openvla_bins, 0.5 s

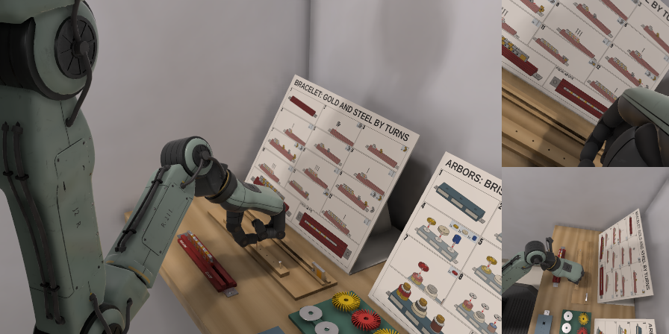R 15 148 1248, 8 88 47, 91 -26 31, 0, tips 22 47 129, 25 63 131, 8 52 87, -13 48 78. Camera 756, -2 -89 -45

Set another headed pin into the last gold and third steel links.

59 119 132 129 130 129 0 128 129 128 128 128 128 128 128 126 128 129 126
